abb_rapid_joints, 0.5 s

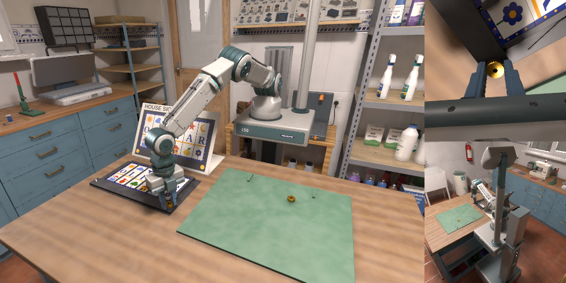R joints 3 65 -19 65 22 53 92, 698 -147 29, 0 0 -100, -89 46 0, 24. Torso joints 602. Base. Camera 1161 257 531, -80 -41 -43, -44 90 -3
MoveAbsJ [3.1,64.6,-19.4,65.4,22.2,53.3,92.2], vmax, fine, tool0;
g_MoveTo 23.5;
Set_torso [601.8];
Set_base [0.0,0.0,0.0];

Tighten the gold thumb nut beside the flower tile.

MoveAbsJ [-2.3,66.8,-30.3,65.5,34.3,55.7,140.9], vmax, fine, tool0;
g_MoveTo 0.5;
